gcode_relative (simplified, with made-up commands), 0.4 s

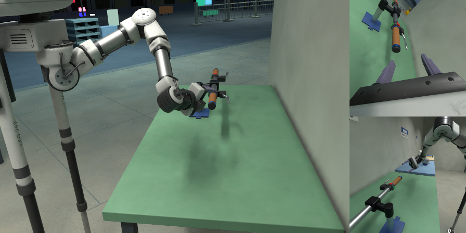R 742 114 208, 48 83 -28, 50 0 87, 70. Base. Camera 794 -946 578, -15 91 -38, 99 15 -4

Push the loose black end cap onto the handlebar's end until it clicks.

M2
